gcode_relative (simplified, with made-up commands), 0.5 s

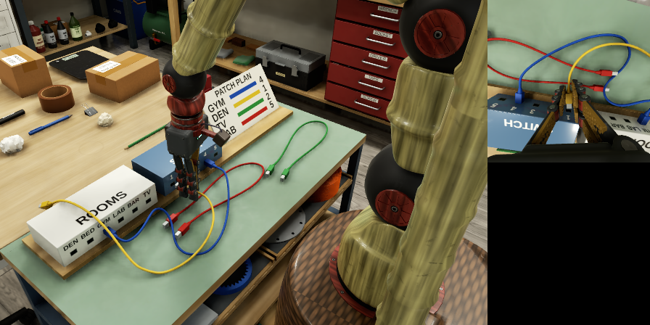R 488 -16 45, 3 0 -100, -23 97 0, 13. Base. Camera -49 496 670, 48 -64 -60, -79 -61 0

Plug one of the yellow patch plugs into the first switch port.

G91 G1 X-1.7 Y7.3 Z-2.2 A-0.2 B-0.1 C-9.7 S0.0
